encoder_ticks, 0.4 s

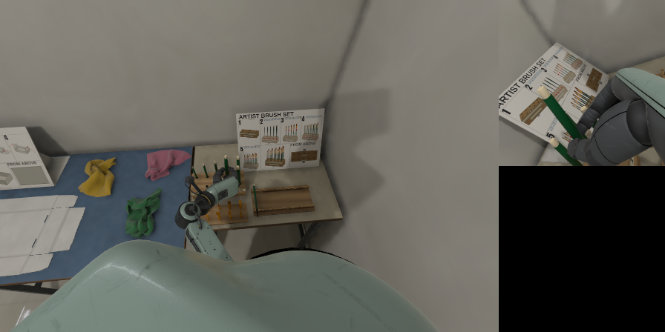R joints -77 -1 103 -65 -77 148, 401 430 965, 63 65 -42, 71 -70 -3, 0, tips 20 43 149, 21 70 151, 8 54 76, -13 52 68. Torso joints 707. Base. Head 40 54. Camera 86 46 1677, 45 37 -81, 64 -77 0
1171,2033,3221,1303,1173,3730,0,20,43,149,21,70,151,8,54,76,-13,52,68,707,0,0,2048,2499,2668

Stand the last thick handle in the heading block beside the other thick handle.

1168,2032,3192,1285,1184,3755,0,21,48,148,22,64,149,8,53,81,-13,51,72,707,0,0,2048,2497,2668
